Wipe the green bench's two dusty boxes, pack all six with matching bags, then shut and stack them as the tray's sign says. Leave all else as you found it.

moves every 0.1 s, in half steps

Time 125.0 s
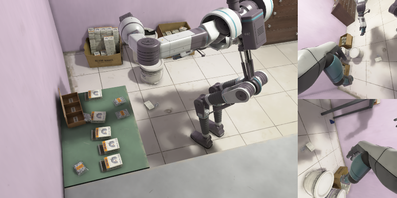C548 R575854701462571559416500445078t521509653i530607655m506607655e727799705 L476774637470595512439490421044t519486650i521398651m508446593e504698507

L480508447492480501500e526518463
L480510449494480501500e528522462
L482514448494480501500e526526463
L484516450494478501500
L487518452494476501500
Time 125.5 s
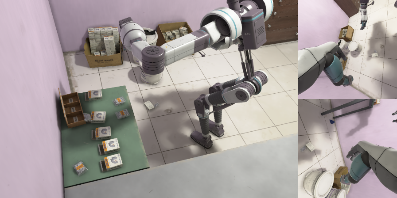C548 R575854701462571559416500445078t521509653i530607655m506607655e727798705 L471777623468595501454486412044t519486650i521398651m508446593e510704497

L490518455496476501500e528538466
Re500504502 L492520459496478501500e527548470
L495524464498478500500e526556477
L497524472498474500500e526560477
L501536473500472498500e527570481
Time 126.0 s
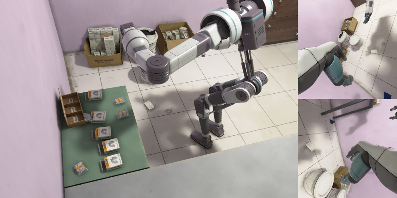C548 R575854701462571559416500445078t521509653i530607655m506607655e727799705 L469782613468595493472483406044t519486650i521398651m508446593e517715490

L503536483500474498500e524570485
L505530493502478498500e519562492
L507526503502478500500e518564497
L510528508504480499500e517568503
L513528516504480497500e514574510
